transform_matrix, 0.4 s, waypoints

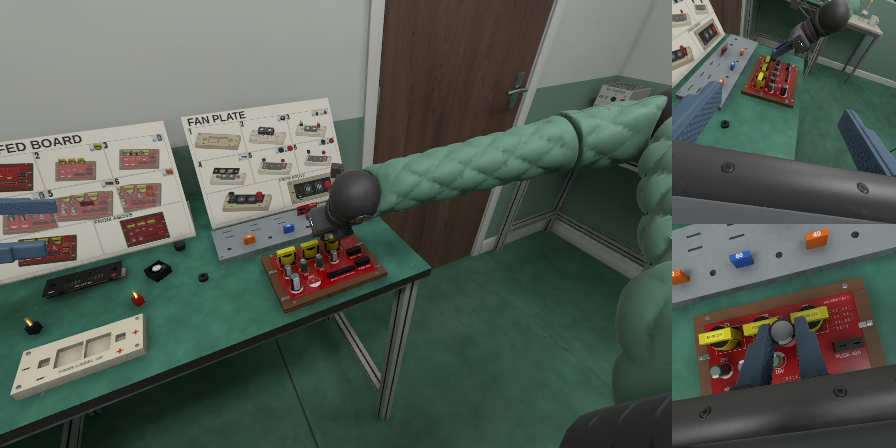R 673 -279 98, 63 -1 -77, -2 -100 0, 20. L 634 161 280, 6 -96 -27, -100 -7 4, 110. Base. Camera 139 -39 546, 72 -36 -59, -45 -90 0
right matrix: 0.775 -0.016 0.632 0.673 -0.012 -1.000 -0.012 -0.279 0.632 0.002 -0.775 0.098; gripper: 0.020
left matrix: 0.061 -0.997 0.055 0.634 -0.264 -0.070 -0.962 0.161 0.963 0.044 -0.268 0.280; gripper: 0.110
base: 0.000 0.000 0.000

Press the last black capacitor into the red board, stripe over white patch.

right matrix: 0.770 -0.159 0.618 0.613 -0.126 -0.987 -0.097 -0.224 0.626 -0.003 -0.780 0.070; gripper: 0.000
left matrix: 0.060 -0.997 0.056 0.635 -0.264 -0.070 -0.962 0.162 0.963 0.043 -0.267 0.279
